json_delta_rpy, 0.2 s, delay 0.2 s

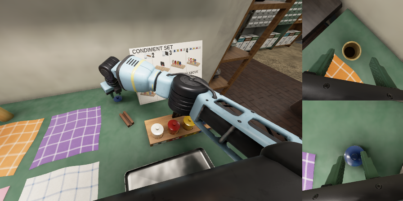R 659 98 50, 28 16 -95, 50 -86 0, 34. L 630 656 150, 38 28 -88, 59 -81 0, 75. Base. Head -12 48. Camera 206 -16 463, 65 -14 -74, -21 -98 0

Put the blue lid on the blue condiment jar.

{"right": {"position": {"x": 1.1, "y": -0.4, "z": -8.2}, "grip": 0.29}}
